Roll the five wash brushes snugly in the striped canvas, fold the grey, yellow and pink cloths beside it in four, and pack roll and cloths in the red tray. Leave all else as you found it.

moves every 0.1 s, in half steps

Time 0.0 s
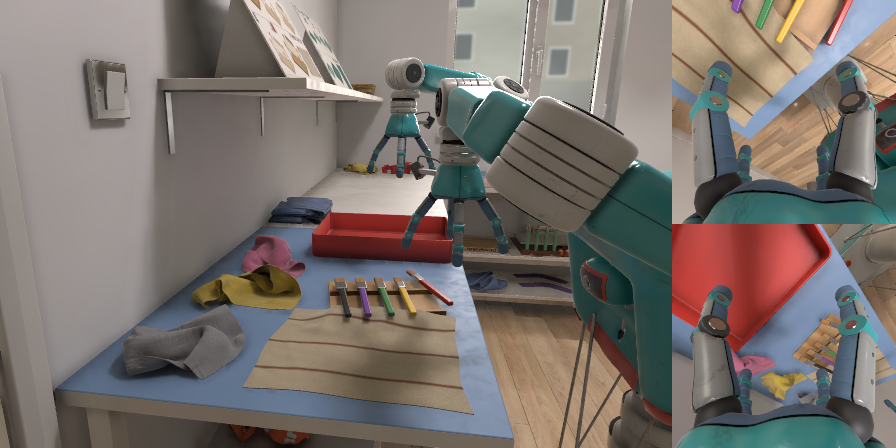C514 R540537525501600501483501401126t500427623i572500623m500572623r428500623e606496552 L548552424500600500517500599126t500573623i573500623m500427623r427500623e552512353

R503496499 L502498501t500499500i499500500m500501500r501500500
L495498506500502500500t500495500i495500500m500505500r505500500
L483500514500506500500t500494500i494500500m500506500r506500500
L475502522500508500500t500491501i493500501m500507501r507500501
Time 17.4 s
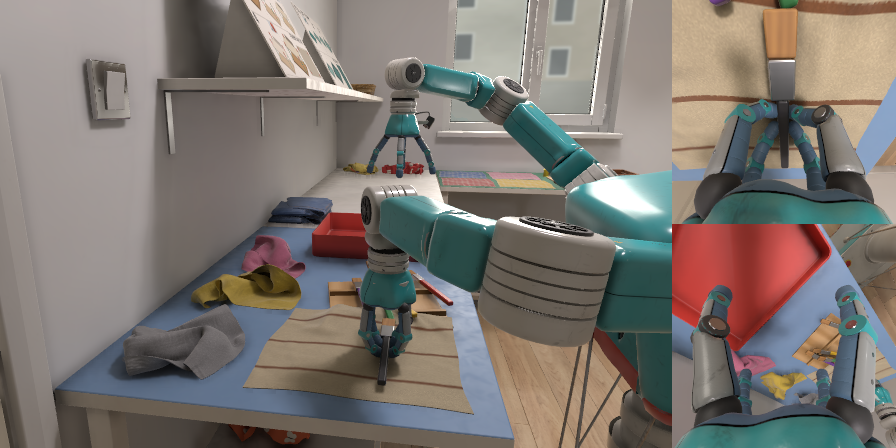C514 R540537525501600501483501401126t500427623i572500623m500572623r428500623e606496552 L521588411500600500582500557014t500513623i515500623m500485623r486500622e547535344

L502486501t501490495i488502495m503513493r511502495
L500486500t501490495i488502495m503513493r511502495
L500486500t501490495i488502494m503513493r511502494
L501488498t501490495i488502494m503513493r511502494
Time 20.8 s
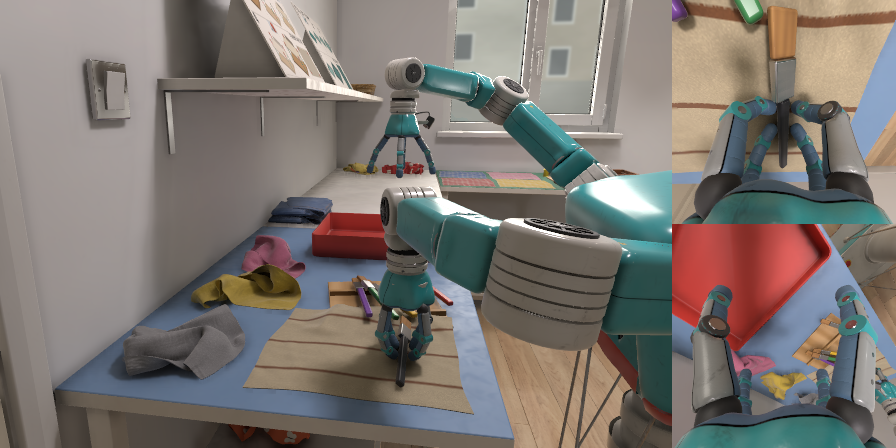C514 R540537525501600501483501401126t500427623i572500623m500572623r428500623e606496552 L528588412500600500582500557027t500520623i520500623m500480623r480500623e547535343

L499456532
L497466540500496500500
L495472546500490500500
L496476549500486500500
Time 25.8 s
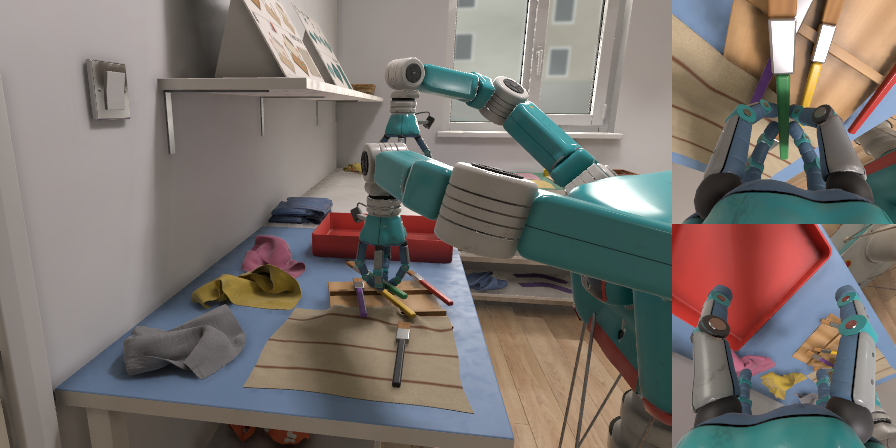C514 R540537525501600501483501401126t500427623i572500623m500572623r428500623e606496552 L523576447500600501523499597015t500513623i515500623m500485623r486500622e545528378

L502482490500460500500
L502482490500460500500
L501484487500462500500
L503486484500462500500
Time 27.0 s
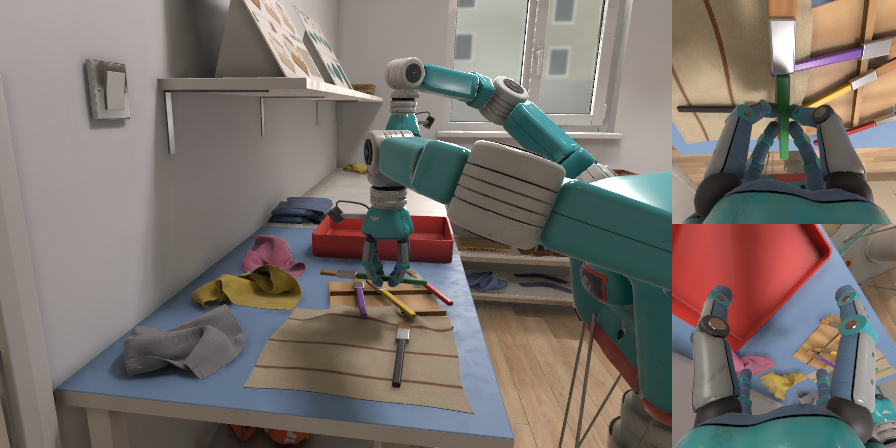C514 R540537525501600501483501401126t500427623i572500623m500572623r428500623e606496552 L524570438501600503440498580015t500513623i515500623m500485623r486500622e546522368

L502498481501460498500
L504498482500462500500
L504498482500462500500
L502498481501462498500
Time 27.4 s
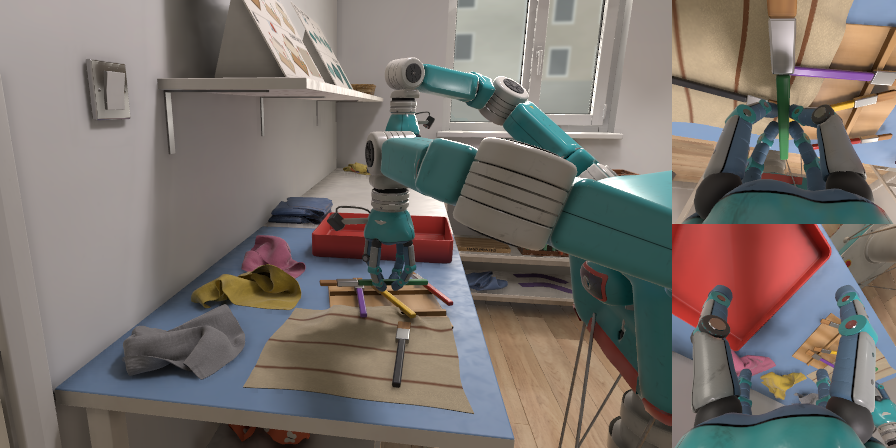C514 R540537525501600501483501401126t500427623i572500623m500572623r428500623e606496552 L524571434501600503420498560015t500513623i515500623m500485623r486500622e547521364

L502500481501462498500
L502502481501462498500
L502502481501462498500
L502502481500460500500
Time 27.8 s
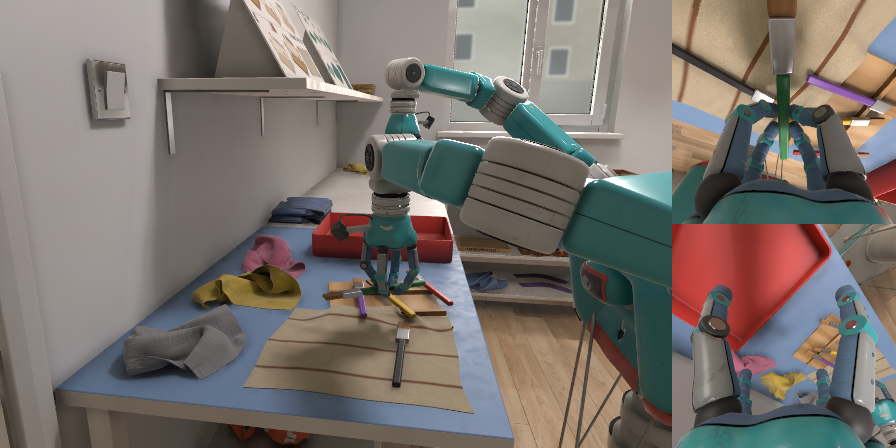C514 R540537525501600501483501401126t500427623i572500623m500572623r428500623e606496552 L524571430501600504406500535015t500513623i515500623m500485623r486500622e547520359

L504504482500460500500
L503504484501462498500
L501506483499462497500
L501506483499462497500
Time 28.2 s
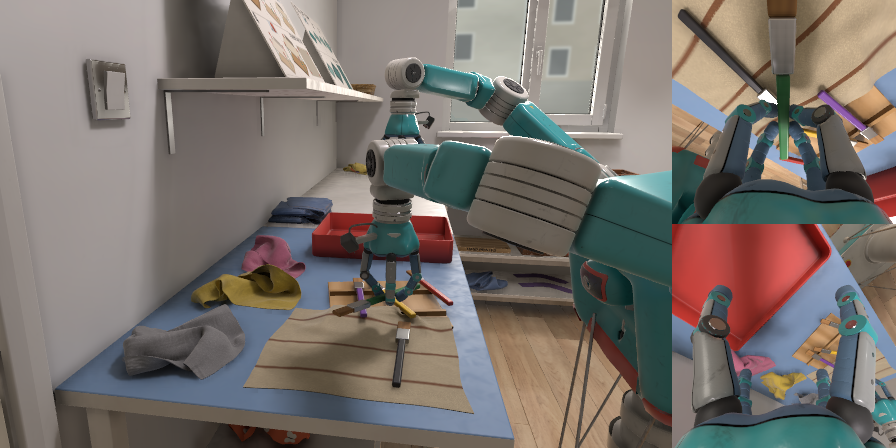C514 R540537525501600501483501401126t500427623i572500623m500572623r428500623e606496552 L524573426501600504400501506015t500513623i515500623m500485623r486500622e548520356

L503506484501462498500
L503506484501462498500e507490484
L503508484501462498500e506492487
L502508486501462498500
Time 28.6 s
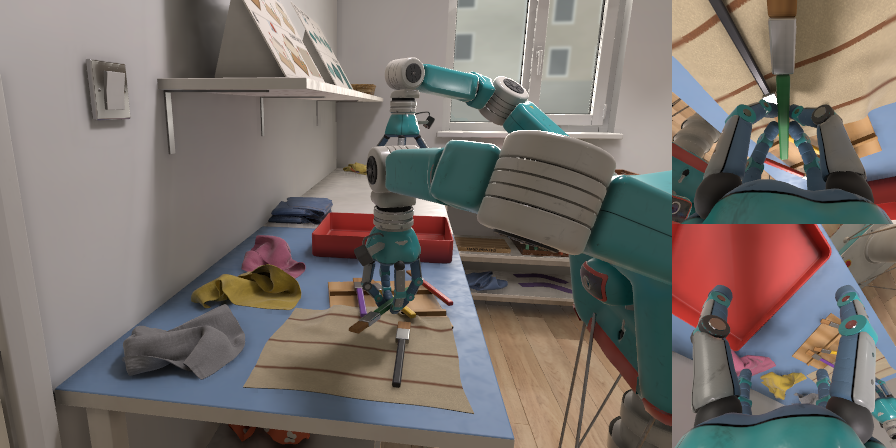C514 R540537525501600501483501401126t500427623i572500623m500572623r428500623e606496552 L525575423501600505403502478015t500513623i515500623m500485623r486500622e549518352

L502510486501462498500
L501510487501462498500
L502512490499462497500
L502514490499464497500
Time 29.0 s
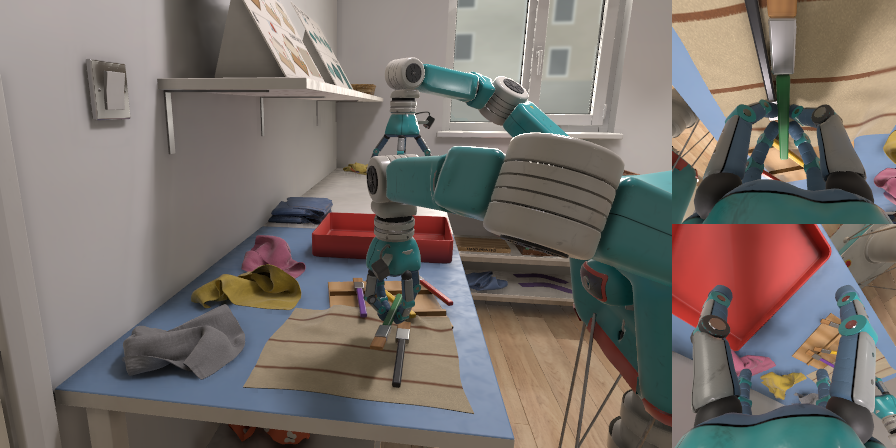C514 R540537525501600501483501401126t500427623i572500623m500572623r428500623e606496552 L525578420502600506413504452015t500513623i515500623m500485623r486500622e550519350

L502514490500470500500
L501512492500484500500
L501514492
L501516494500500500500
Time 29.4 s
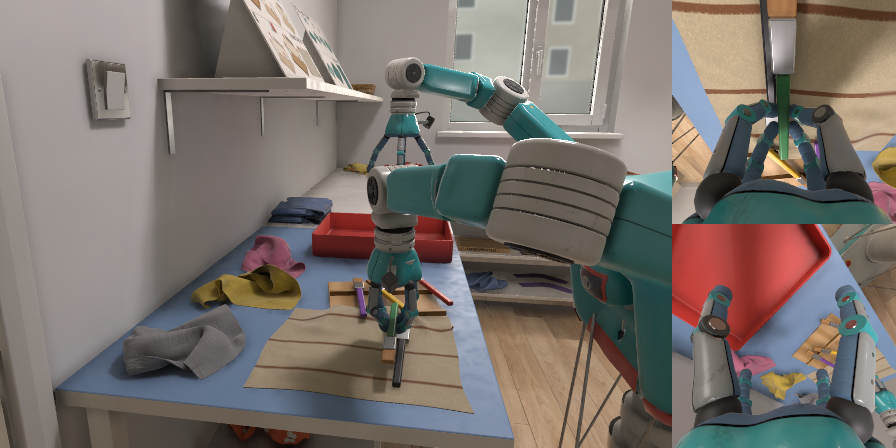C514 R540537525501600501483501401126t500427623i572500623m500572623r428500623e606496552 L525582419501600506418505443015t500513623i515500623m500485623r486500622e550520348

L502516496
L503514499
L503514499
hold
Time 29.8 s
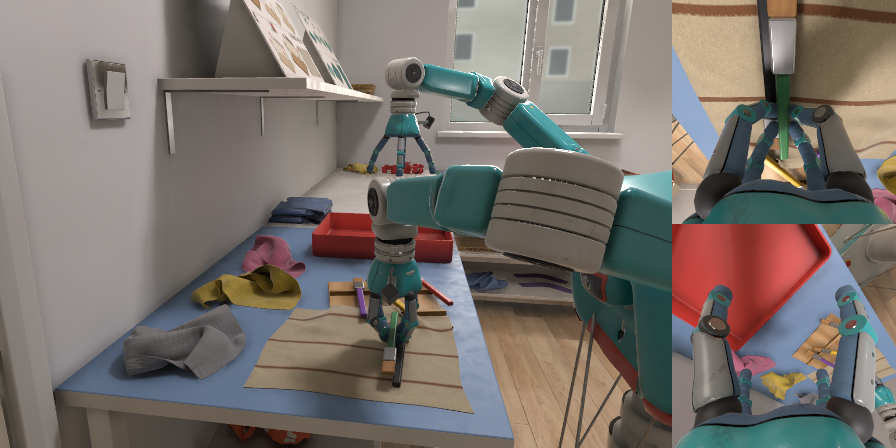C514 R540537525501600501483501401126t500427623i572500623m500572623r428500623e606496552 L525586418501600506418504443015t500513623i515500623m500485623r486500622e549522348

hold
hold
L497498501
L493500501
hold
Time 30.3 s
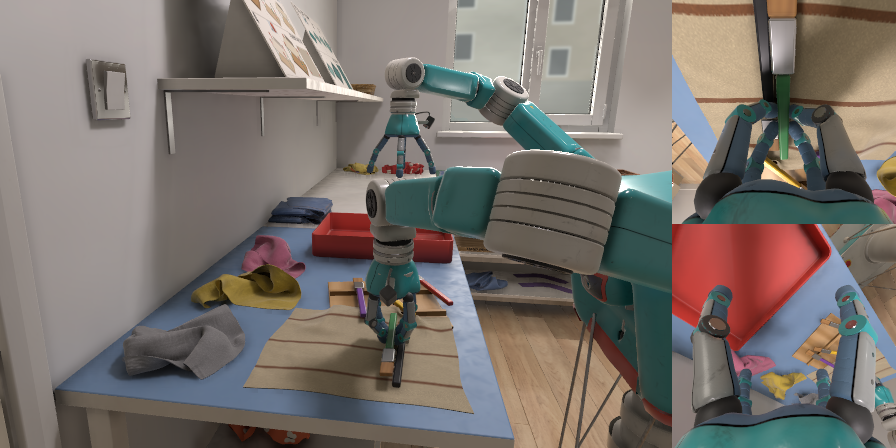C514 R540537525501600501483501401126t500427623i572500623m500572623r428500623e606496552 L524586418501600506418504443015t500513623i515500623m500485623r486500622e549522348

Lt500493497i489500495m500510496r509500496
Lt500497499i496500499m500504499r503500499
Lt500501500i501500500m500499500r499500500
Lt500502500i502500500m500498500r498500500
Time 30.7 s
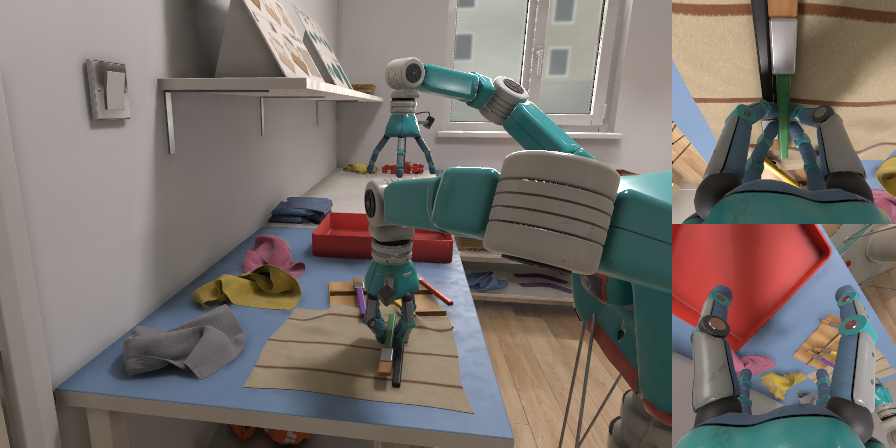C514 R540537525501600501483501401126t500427623i572500623m500572623r428500623e606496552 L524586418501600506418504443017t500514624i516500623m500484623r485500623e549522348

Lt500503499i504500499m500497499r497500499
Lt500503500i504500500m500497500r497500500
hold
Lt500501500i503500501m500498500
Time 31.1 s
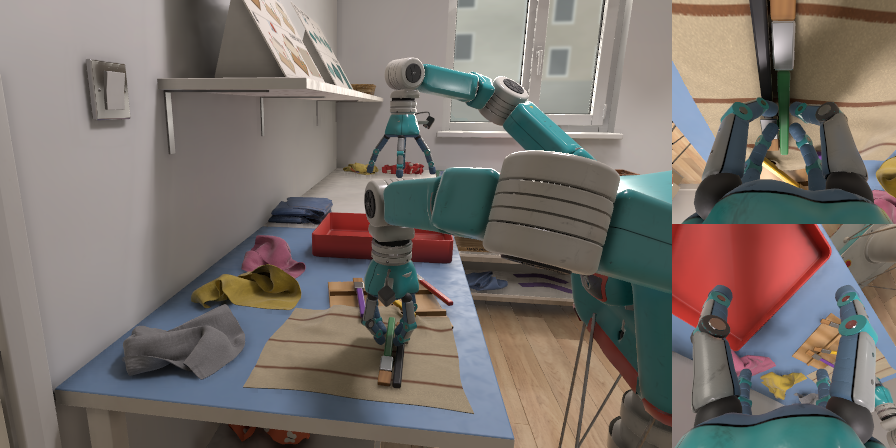C514 R540537525501600501483501401126t500427623i572500623m500572623r428500623e606496552 L524586418501600506418504443023t500518623i518500623m500481623r482500623e549522348

Li503500501m500501500r501500500
Li503500501m500501500r501500500
Li503500501
Li503500501
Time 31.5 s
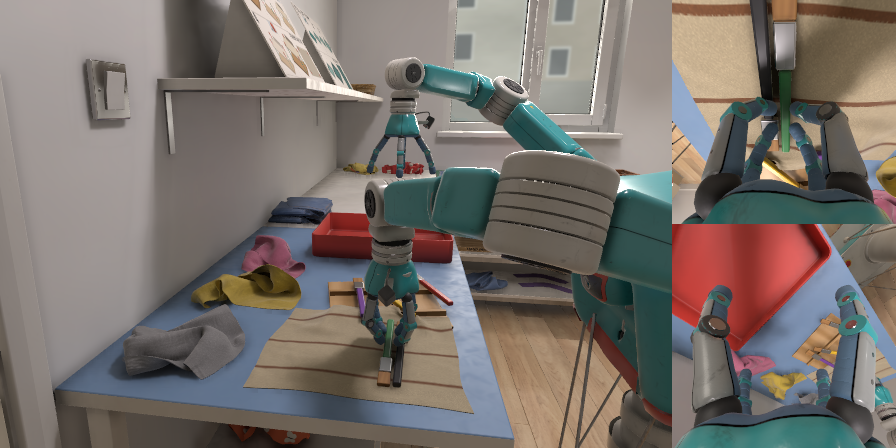C514 R540537525501600501483501401126t500427623i572500623m500572623r428500623e606496552 L524586418501600506418504443023t500518623i519500623m500481623r482500623e549522348

Li503500501
Li503500501
hold
hold
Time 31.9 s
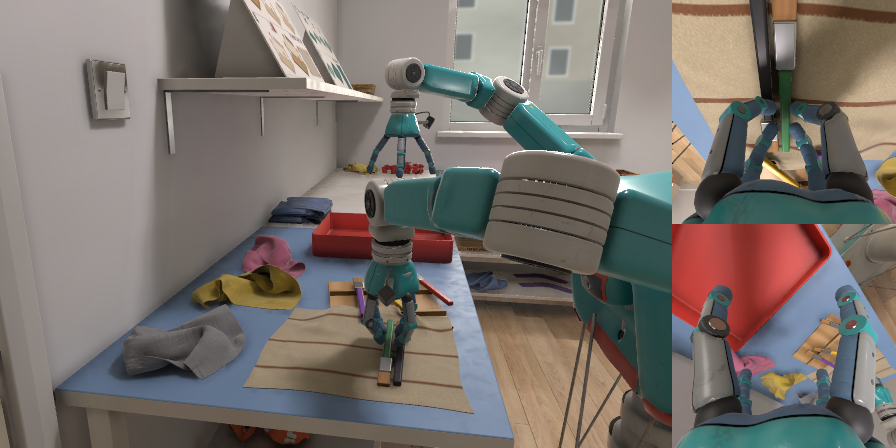C514 R540537525501600501483501401126t500427623i572500623m500572623r428500623e606496552 L524586418501600506418504443023t500518623i520500623m500481623r482500623e549522348

L500500500
hold
hold
L503500499
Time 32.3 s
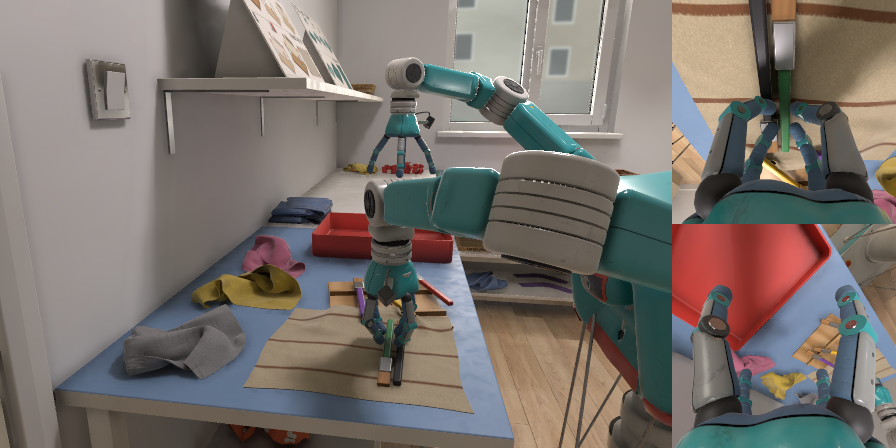C514 R540537525501600501483501401126t500427623i572500623m500572623r428500623e606496552 L523586418501600506418504443023t500518623i521500623m500481623r482500623e549522348

hold
L502490505
L502472514
L504462526500498500500t500502500i501500501m500499500r499500500
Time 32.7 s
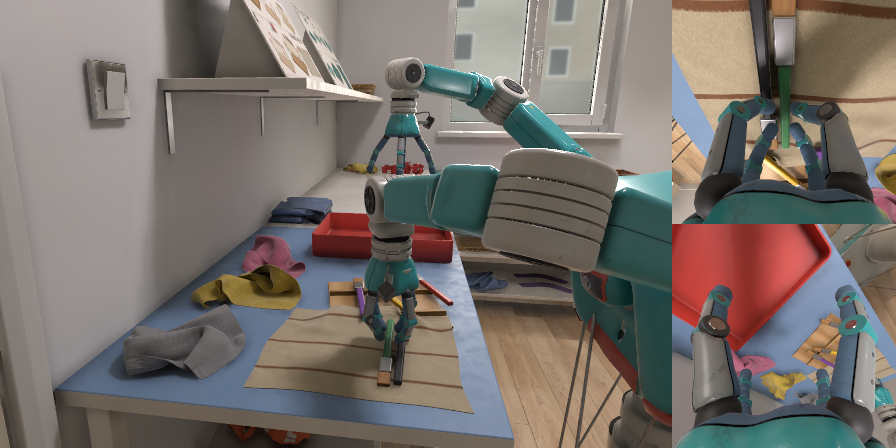C514 R540537525501600501483501401126t500427623i572500623m500572623r428500623e606497552 L524584420501600506418504443023t500518623i522500624m500481623r482500623e549521349

L506464536500494500500i499500500r498500500
L508472545500488500500t500503500m500498500r497500500
L508478547497482501500m500498500
L507482549497478501500t500502500i500500499m500497500r497500500
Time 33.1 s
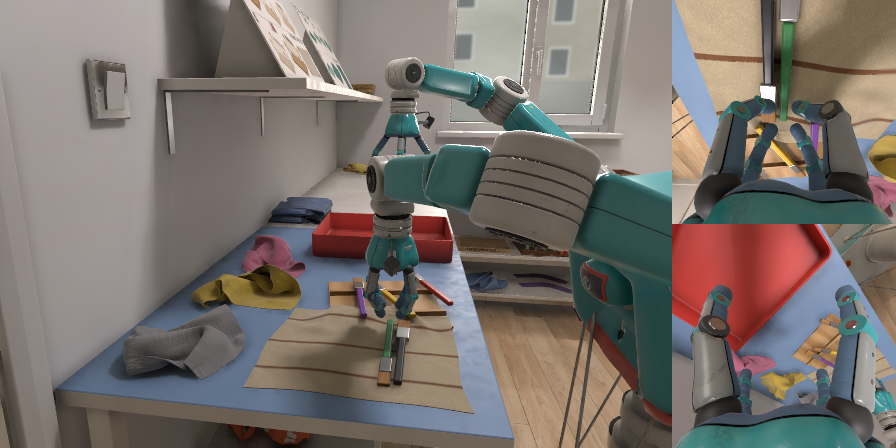C514 R540537525501600501483501401126t500427623i572500623m500572623r428500623e606496552 L525578428501600505423504436027t500521623i521500624m500480623r480500623e548518358

L509486550497476501500m500498500
L509490550498476499500t500501500i501500500m500498500r498500501
L508492552498478499500t500501500
L508496552497478501500i501500500
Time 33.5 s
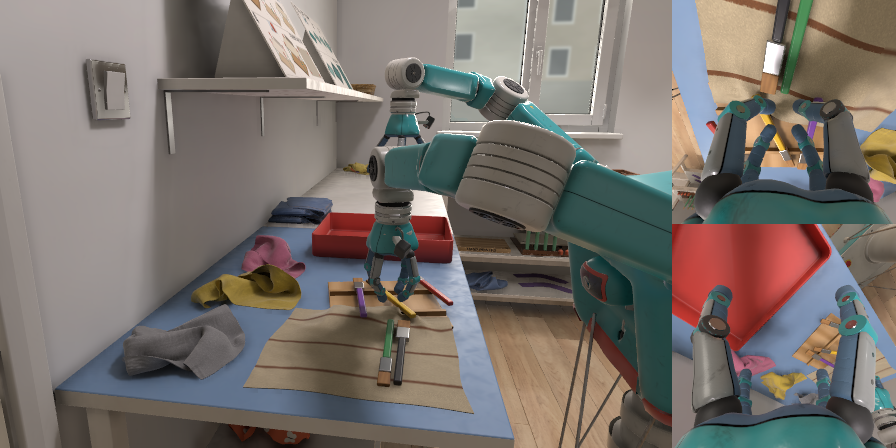C514 R540537525501600501483501401126t500427623i572500623m500572623r428500623e606496552 L526576439501600504435503424031t500522623i522500623m500478623r478500623e548517369

L509498550497478501500
L507500549497476501500
L507504549497476501500
L508512547498478499500
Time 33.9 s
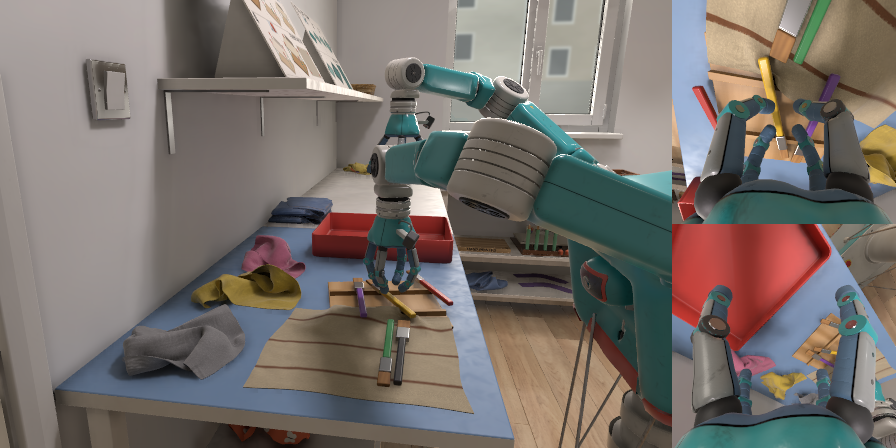C514 R540537525501600501483501401126t500427623i572500623m500572623r428500623e606496552 L527577450500600501449501414032t500523623i522500623m500478623r478500624e549517380

L508522541498478499500
L506522527498482499500
L501510512
hold
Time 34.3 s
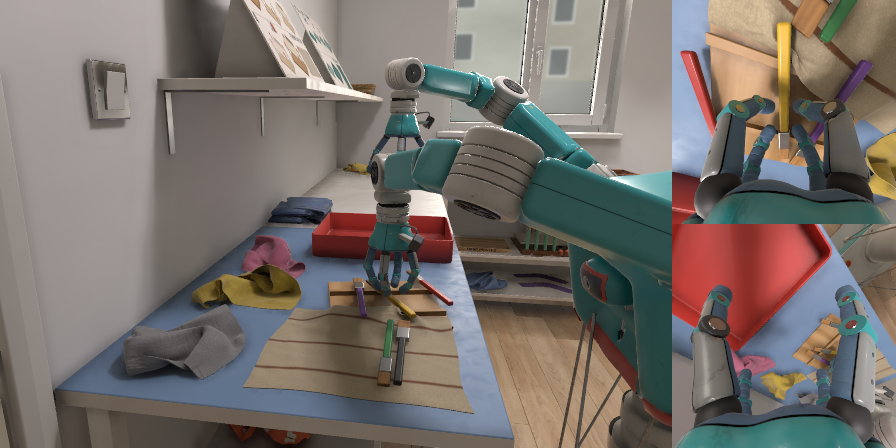C514 R540537525501600501483501401126t500427623i572500623m500572623r428500623e606496552 L528581456501600500460500408032t500523623i522500623m500478623r478500624e549519387

hold
hold
L503504499
L503510499
L503514499
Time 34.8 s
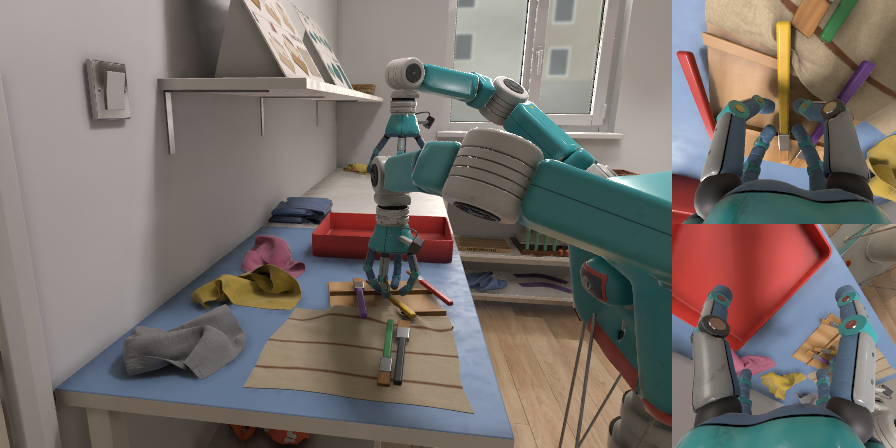C514 R540537525501600501483501401126t500427623i572500623m500572623r428500623e606496552 L528583456501600500460500408032t500523623i522500623m500478623r478500624e549520387

L504514502
L504512502
L503510499
L503506499
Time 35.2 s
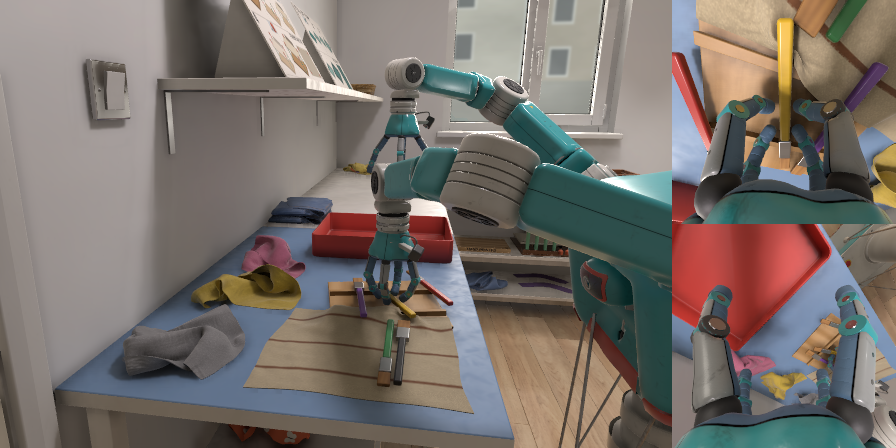C514 R540537525501600501483501401126t500427623i572500623m500572623r428500623e606496552 L528586456501600500460500408032t500523623i522500623m500478623r478500624e548522387

hold
hold
Lt500495500i496500500m500504500r505500500
Li495500500m500505500r506500500
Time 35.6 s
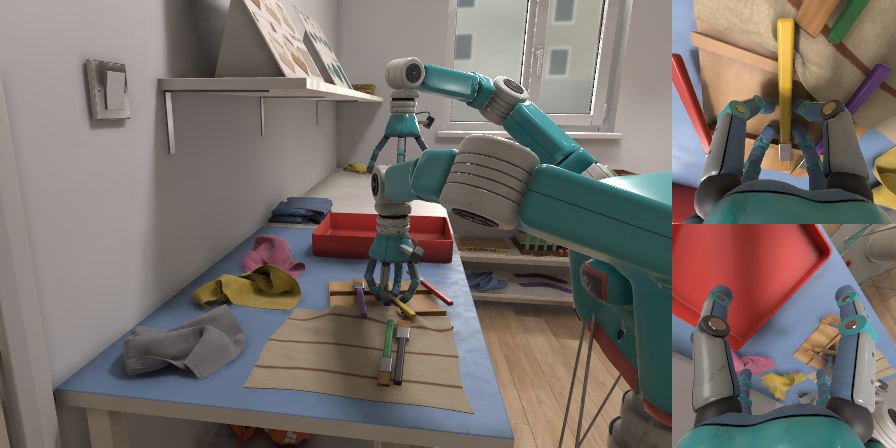C514 R540537525501600501483501401126t500427623i572500623m500572623r428500623e606496552 L529586456501600500460500408028t500521623i521500623m500479623r479500624e548522387

Lt500495500r506500499
Lt500495500i495500500m500505500r506500499
Lt500495500i495500500m500505500r506500500
Lt500495500i495500500m500505500r505500500
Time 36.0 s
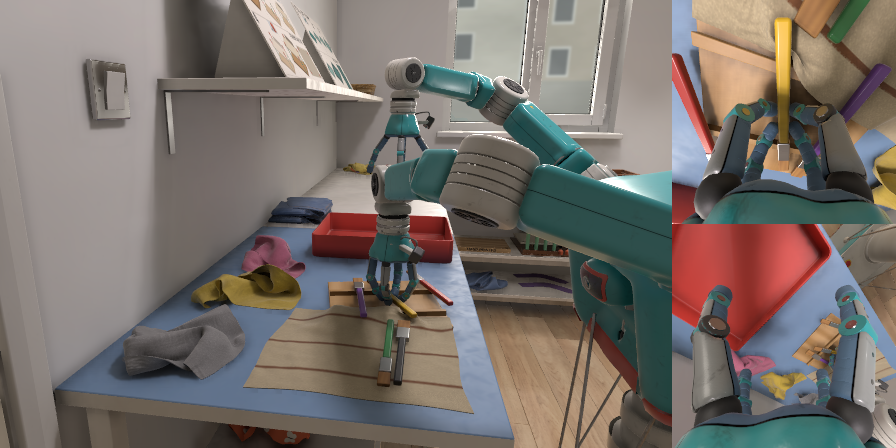C514 R540537525501600501483501401126t500427623i572500623m500572623r428500623e606496552 L529586456501600500460500408019t500516624i517500624m500483624r484500624e548522387

Lt500498498i497500498m500503498r503500498
Lt500495497i492500496m500508496r508500495
Lt500492495i487500493m500513493r513500493
Lt500491495i487500493r513500493
Lt500492496
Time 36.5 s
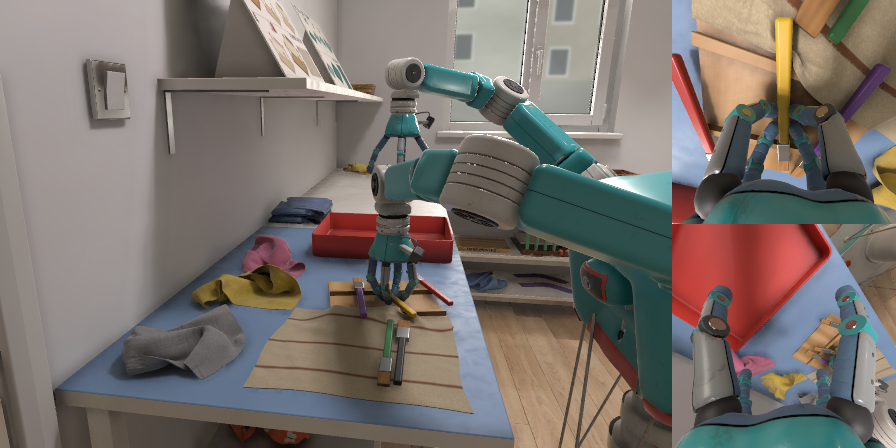C514 R540537525501600501483501401126t500427623i572500623m500572623r428500623e606496552 L529586456501600500460500408016t500514622i515500623m500485623r486500623e548522387

hold
hold
L500480491e504484491
L499462482
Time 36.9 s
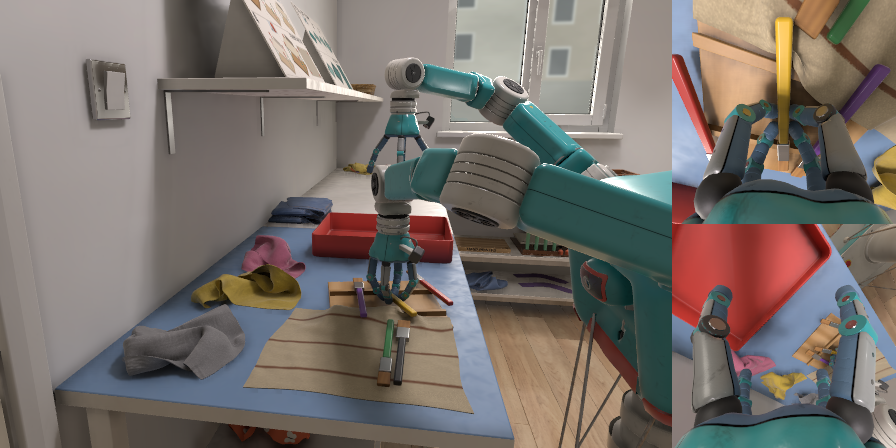C514 R540537525501600501483501401126t500427623i572500623m500572623r428500623e606496552 L528585456501600500460500408016t500514622i515500622m500485623r486500622e548521387

L498458471
L497466462
L495474456500510500500
L496478455499520502500
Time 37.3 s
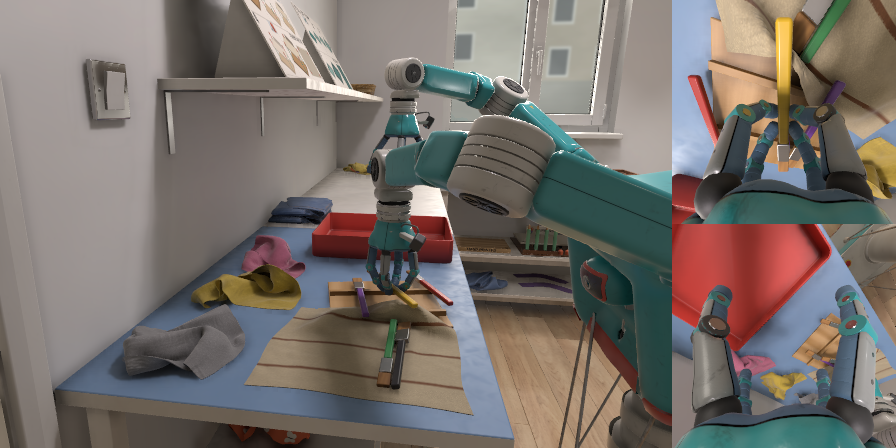C514 R540537525501600501483501401126t500427623i572500623m500572623r428500623e606496552 L528578448500600500457500409016t500514622i515500622m500485623r486500622e549516379

L495484452499524502500
L495488452500524500500
L496492450500524500500
L496494450500524500500
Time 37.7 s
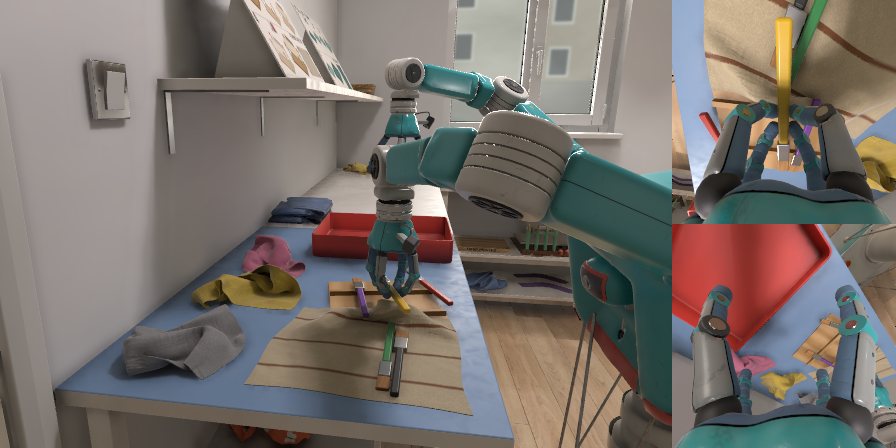C514 R540537525501600501483501401126t500427623i572500623m500572623r428500623e606496552 L526576438500600500442500419016t500514622i515500622m500485623r486500622e549515369

L496496450500524500500
L495498452500524500500
L495502452498524499500
L496504450498524499500
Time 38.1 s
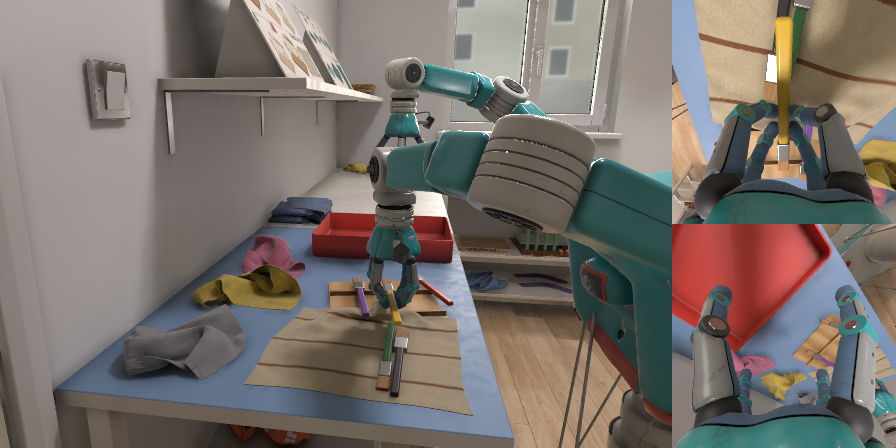C514 R540537525501600501483501401126t500427623i572500623m500572623r428500623e606496552 L525576427500600500428500430016t500514622i515500622m500485623r486500622e549516359

L495506452500524500500
L495510452500522500500
L496516455500514500500
L496522459
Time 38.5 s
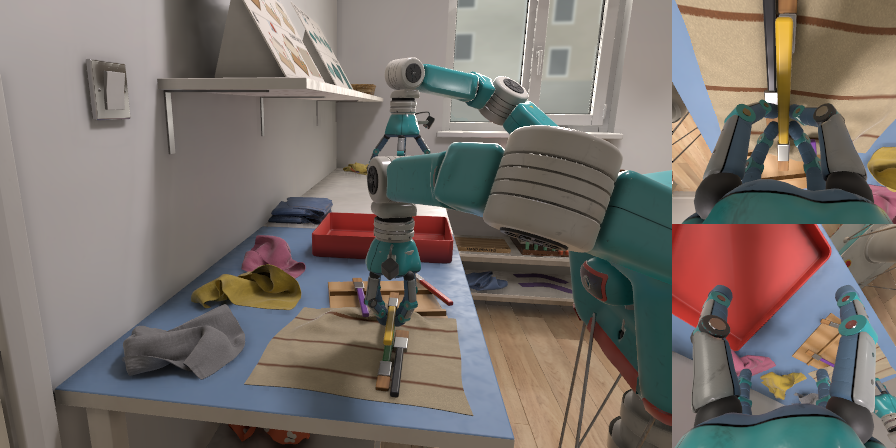C514 R540537525501600501483501401126t500427623i572500623m500572623r428500623e606496552 L524579417500600500419500442016t500514622i515500622m500485623r486500622e550518350

L497530468
L499534478
L501522487
L502506496
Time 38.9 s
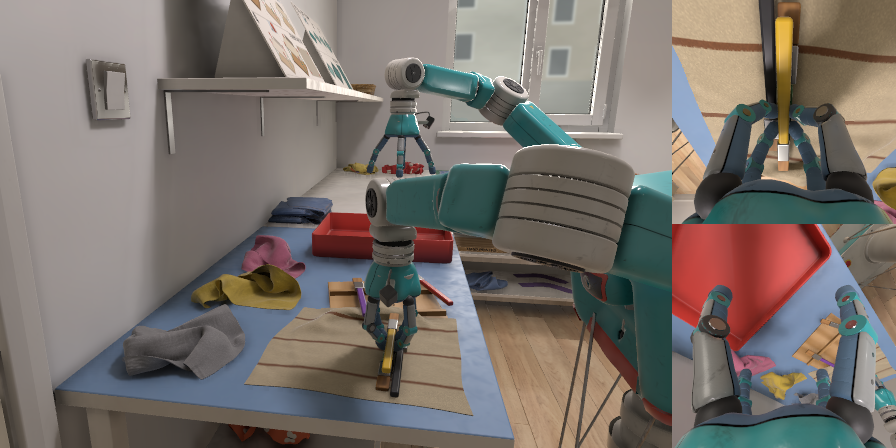C514 R540537525501600501483501401126t500427623i572500623m500572623r428500623e606496552 L523586412500600500419500442016t500514622i515500622m500485623r486500622e550521346

hold
hold
L499500493
L497500488
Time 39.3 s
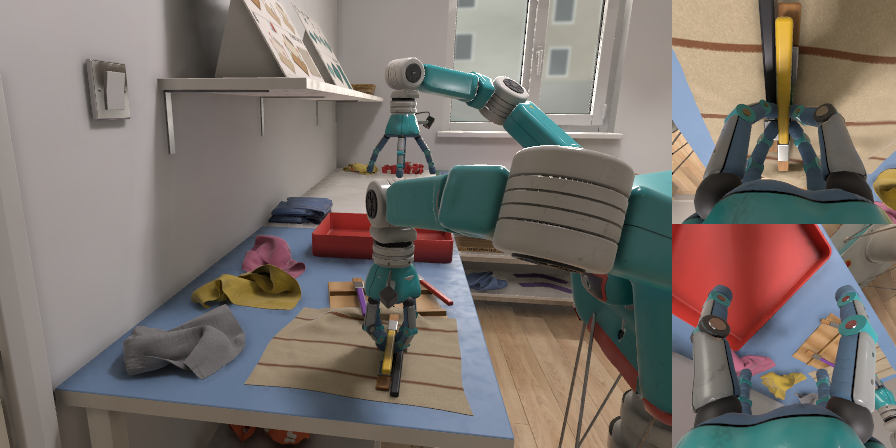C514 R540537525501600501483501401126t500427623i572500623m500572623r428500623e606496552 L523586411500600500419500442016t500514622i515500622m500485623r486500622e550521345

L498500490
Lt500495497i492500496m500509495r509500495
Lt500498499i497500499m500503499r503500499
Lt500501500i501500500m500499500r499500500
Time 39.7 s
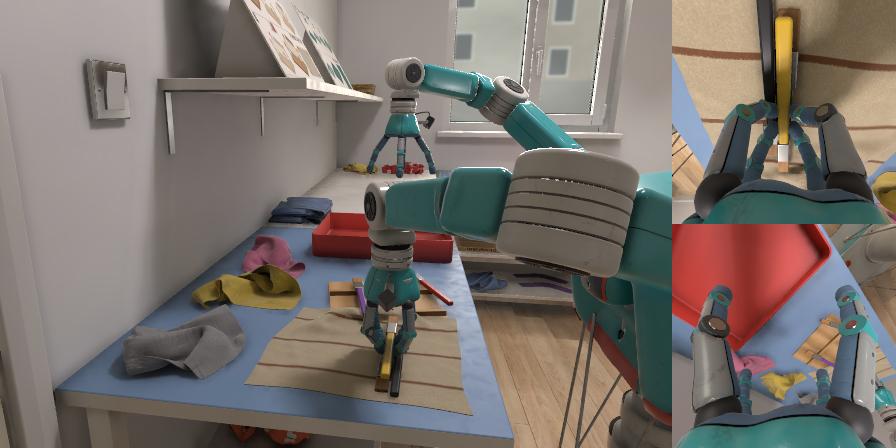C514 R540537525501600501483501401126t500427623i572500623m500572623r428500623e606496552 L523586410500600500419500442017t500515622i515500623m500484622r486500622e550521344

Lt500502500i502500500m500498500r498500500
Lt500503500i502500500m500497500r497500500
hold
hold
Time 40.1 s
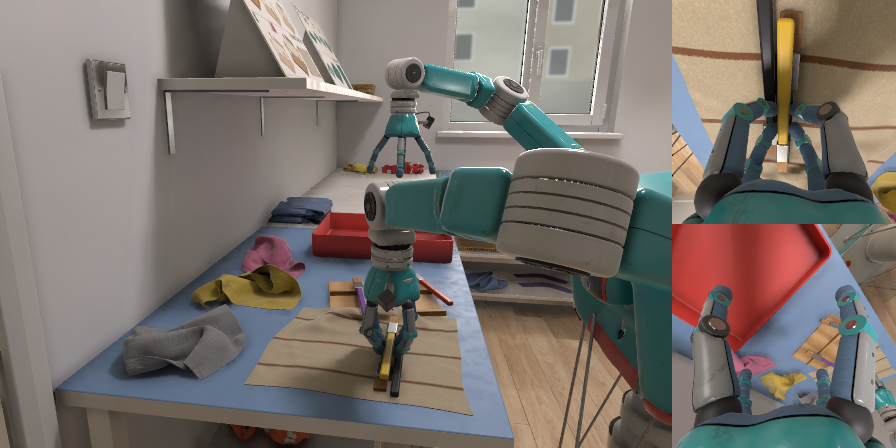C514 R540537525501600501483501401126t500427623i572500623m500572623r428500623e606496552 L523586410500600500419500442023t500518623i518500623m500481623r484500622e550521344

hold
Lr498500501
hold
Lr498500501
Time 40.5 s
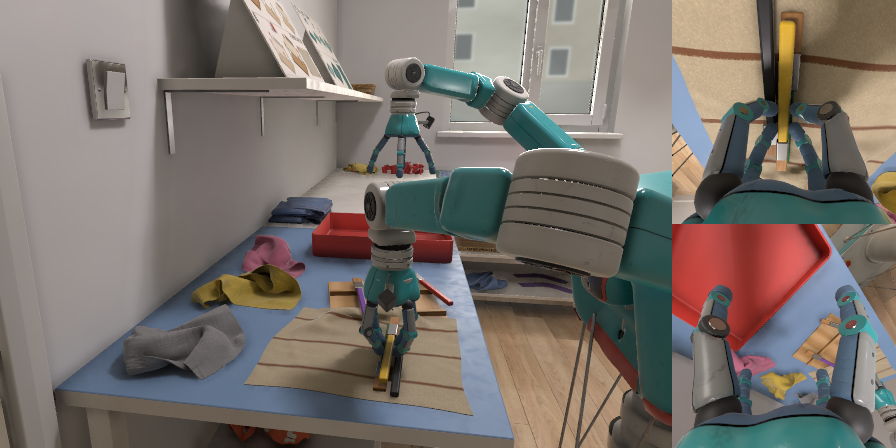C514 R540537525501600501483501401126t500427623i572500623m500572623r428500623e606496552 L523586410500600500419500442024t500518623i518500623m500481623r483500622e550521344

Lm500501500
Lr498500501
L502494501r497500501
L500478511
L498462523
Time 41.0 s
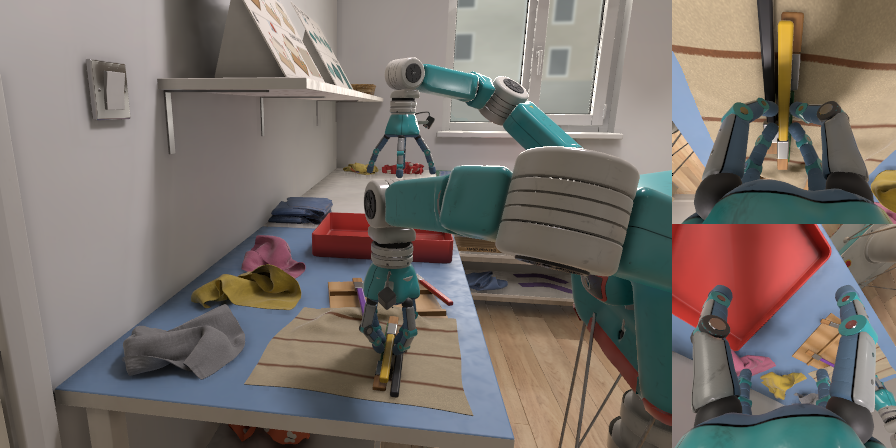C514 R540537525501600501483501401126t500427623i572500623m500572623r428500623e606496552 L522585411500600500419500442023t500518623i518500623m500481623r482500623e550521345

L496460538
L493468545t500502500i502500500m500498500r499500500
L492476551500496500500r499500500
L492480553502492501500t500503500i503500500m500497500r498500500e492492551
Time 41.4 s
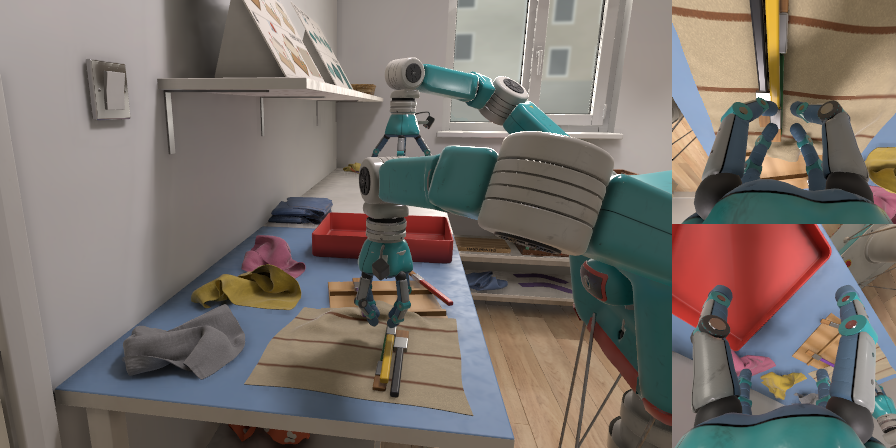C514 R540537525501600501483501401126t500427623i572500623m500572623r428500623e606496552 L521578420500600500419500441025t500519623i519500623m500481623r480500623e549519354

L493484554502492501500e495488555
L493488554500492500500t500502500i503500500m500498500r498500500e495496555
L493490556499492502500
L491492555499490502500t500501500m500499500r498500500
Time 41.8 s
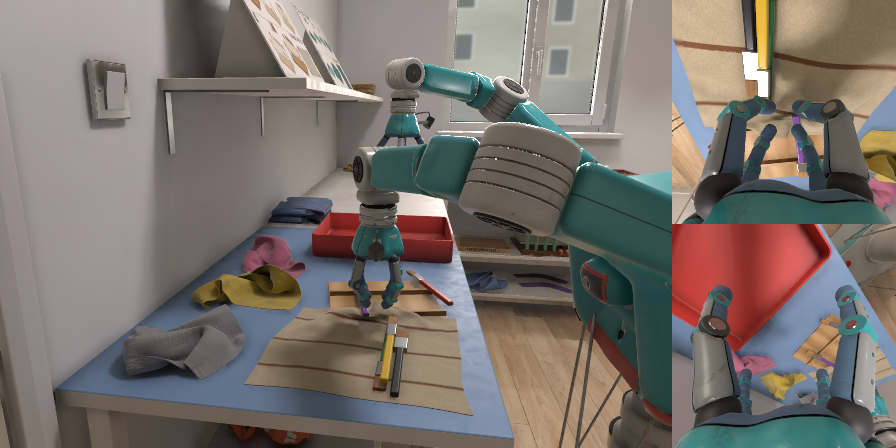C514 R540537525501600501483501401126t500427623i572500623m500572623r428500623e606497552 L519576432500600500423500436030t500522623i522500623m500478623r478500623e548518366

L492494553502490501500m500499500r499500500
L493496554502492501500
L493500556500492500500
L493500556500492500500
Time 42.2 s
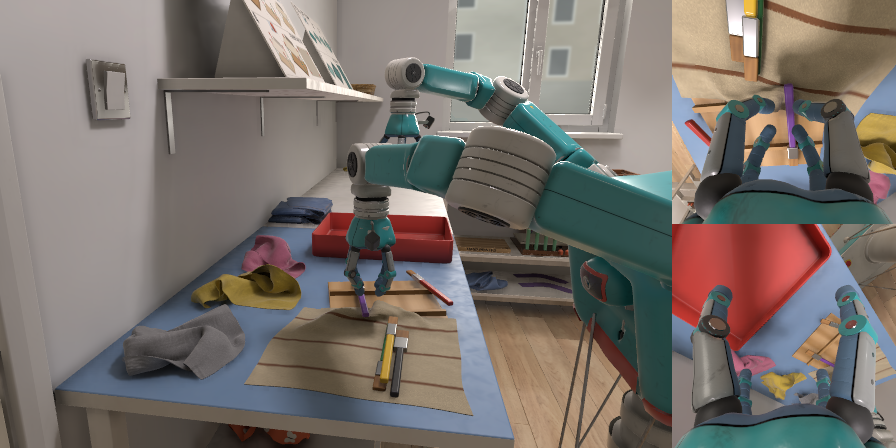C514 R540537525501600501483501401126t500427623i572500623m500572623r428500623e606496552 L517576444500600500427500431031t500522623i523500623m500478623r478500623e547519378

L493504556500492500500
L493508554502492501500
L494518548499492502500
L494524539499492502500
